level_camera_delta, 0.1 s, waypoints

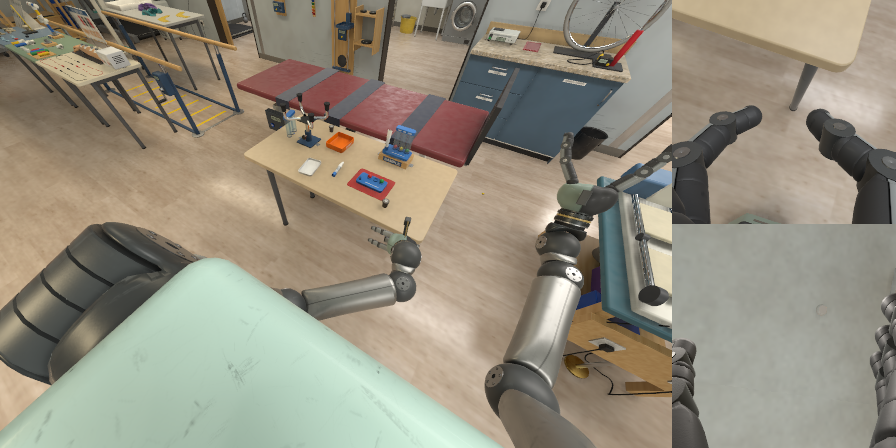R 583 282 410, 24 -77 59, -63 33 70, 126, tips 0 -75 145, 23 74 147, 0 74 147, -23 74 147. L 230 687 429, 21 73 65, 95 0 -31, 32, tips 0 26 145, 23 -102 129, 0 -24 147, -23 -102 129. Base. Head 32 53. Camera 1593, 0 80 59, 100 0 0

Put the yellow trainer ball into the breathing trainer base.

R501501500t500500500i500500500m500500500r500500500 L500500500500500500499t500500500i500500500m500500500r500500500 B547469498 E500500
